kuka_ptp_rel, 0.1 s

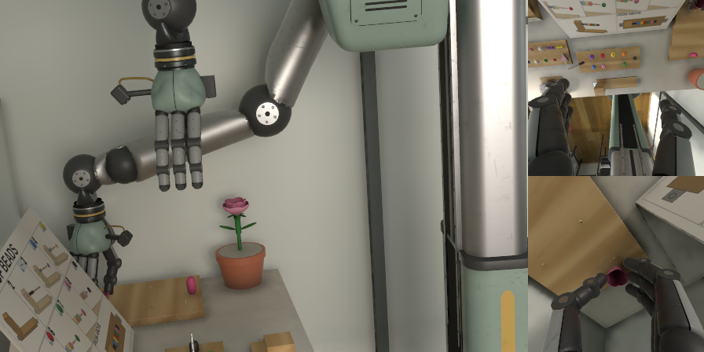R joints 23 -3 -6 58 0 -81 -57, 586 -168 59, 0 1 -100, 44 90 0, 29, tips 0 -23 145, 23 20 147, 0 24 147, -23 21 146. L joints 108 27 -115 135 -67 0 -75, 349 110 353, 0 0 -100, 0 -100 0, 126, tips 0 76 145, 23 -74 147, 0 -74 147, -23 -74 147. Torso joints 930. Base. Camera 183 1199 589, 5 -97 -23, -100 -3 -8

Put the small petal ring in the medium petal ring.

R: PTP_REL {A1 -0.70, A2 0.14, A3 0.06, A4 3.57, A5 -0.19, A6 -2.86, A7 0.07}
R: GRIP(13.7)
